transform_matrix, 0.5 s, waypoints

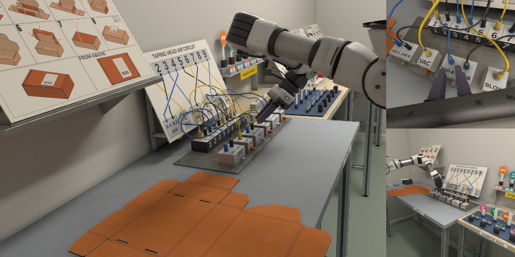R 643 -331 94, 60 37 -71, 53 -85 0, 19. Base. Camera 219 797 458, 50 -81 -30, -86 -50 -9
matrix: 0.601 0.530 0.599 0.643 0.379 -0.848 0.371 -0.331 0.704 0.004 -0.710 0.094; gripper: 0.019
base: 0.000 0.000 0.000

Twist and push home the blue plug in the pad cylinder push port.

matrix: 0.601 0.530 0.598 0.674 0.382 -0.848 0.367 -0.313 0.702 0.008 -0.712 0.067
